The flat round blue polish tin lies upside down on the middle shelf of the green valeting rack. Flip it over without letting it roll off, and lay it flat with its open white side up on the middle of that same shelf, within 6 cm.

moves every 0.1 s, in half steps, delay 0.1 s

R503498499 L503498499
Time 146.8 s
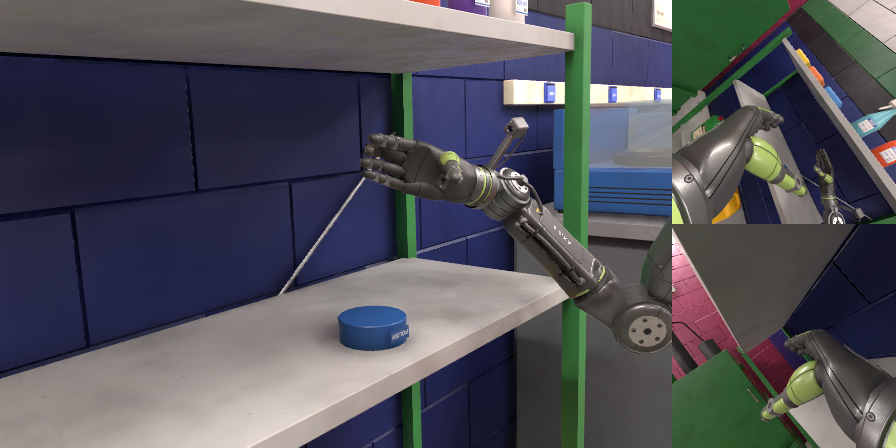C509 R526509442462493408416460537096t515488623i521606624m504606625r487607622l472604602e617577473 L583503362455495589589497545096t515512623i521394624m504394625r487393622l472396602e656575319

Rt500499499i500502499
Rt500492497i500509496m500505498r500503499
Rt499485492i500515492m500510494r500508495l499505497
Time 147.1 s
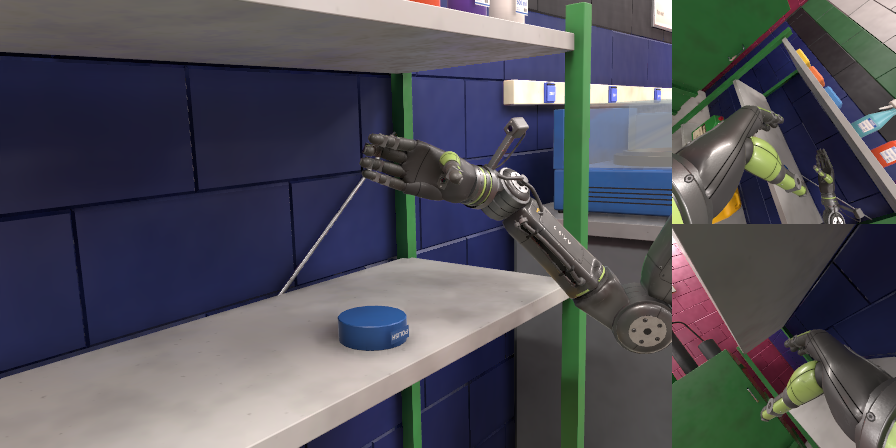C509 R526509442462493408416460537096t515488623i521606624m504606625r487607622l472604602e617577473 L583503362455495589589497545096t515512623i521394624m504394625r487393622l472396602e656575319

Rt501480487i500520486m500518487r500517489l499511492
Rt501484487i500518486m500518486r500518487l498517485
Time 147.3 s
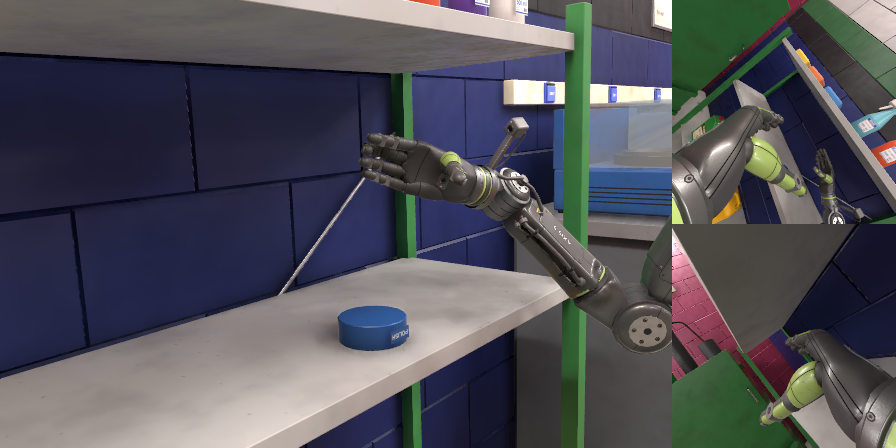C509 R526509442462493408416460537096t515480620i521612622m504611623r487610620l472606601e617577473 L583503362455495589589497545096t515512623i521394624m504394625r487393622l472396602e656575319

Rt500490491i500511489r500511491l499513488
Rm500506495r500507494
